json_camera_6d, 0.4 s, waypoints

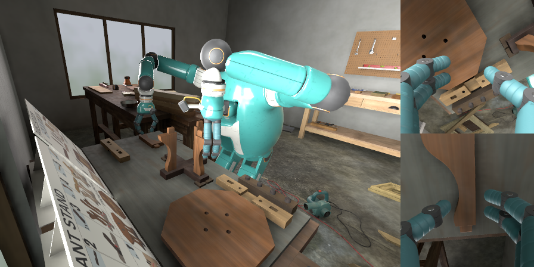R -275 -17 1011, -8 94 33, -75 16 -64, 40, tips 0 -29 145, 12 28 146, -12 29 147. L 23 40 539, -6 93 36, -7 -37 93, 41, tips 0 30 145, 12 -28 146, -12 -28 146. Base. Camera 1248, 5 -93 -36
{"right": {"position": [-0.275, -0.017, 1.011], "rotation": [0.654, 0.304, -0.693, -0.752, 0.162, -0.639], "gripper": 0.040, "thumb": [0.000, -0.029, 0.145], "index": [0.012, 0.028, 0.146], "middle": [-0.012, 0.029, 0.147]}, "left": {"position": [0.023, 0.040, 0.539], "rotation": [-0.996, -0.026, -0.089, -0.074, -0.366, 0.928], "gripper": 0.041, "thumb": [0.000, 0.030, 0.145], "index": [0.012, -0.028, 0.146], "middle": [-0.012, -0.028, 0.146]}, "base": [0.000, 0.000, 0.000]}

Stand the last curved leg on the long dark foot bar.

{"right": {"position": [-0.278, 0.028, 1.027], "rotation": [0.654, 0.304, -0.693, -0.752, 0.161, -0.639], "gripper": 0.040, "thumb": [0.000, -0.029, 0.145], "index": [0.012, 0.029, 0.146], "middle": [-0.012, 0.029, 0.147]}, "left": {"position": [0.023, 0.041, 0.539], "rotation": [-0.996, -0.026, -0.089, -0.074, -0.366, 0.928], "gripper": 0.041, "thumb": [0.000, 0.029, 0.145], "index": [0.012, -0.028, 0.146], "middle": [-0.012, -0.028, 0.146]}, "base": [0.000, 0.000, 0.000]}
